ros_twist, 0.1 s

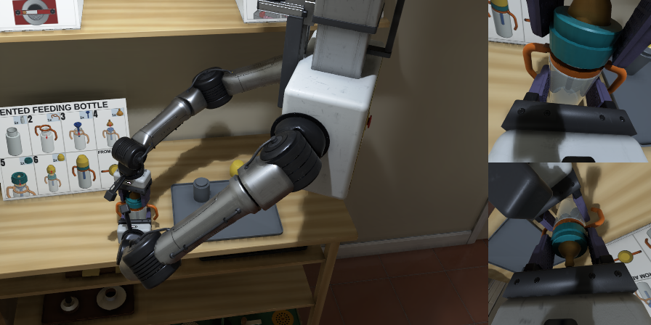R 510 90 134, 0 0 -100, 100 4 0, 57. L 509 92 59, 38 -91 -13, -92 -39 0, 59. Base. Camera -95 1052 1253, 21 -72 -66, -95 -32 5

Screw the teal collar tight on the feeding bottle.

right_twist: {linear: {x: -0.004, y: 0.001, z: -0.005}, angular: {x: 0.00, y: 0.00, z: -2.16}}
right_gripper: {position: 0.048}
left_twist: {linear: {x: 0.000, y: 0.000, z: 0.000}, angular: {x: 0.00, y: 0.00, z: 0.00}}
left_gripper: {position: 0.049}
cmd_vel: {linear: {x: 0.000, y: 0.000}, angular: {z: 0.00}}
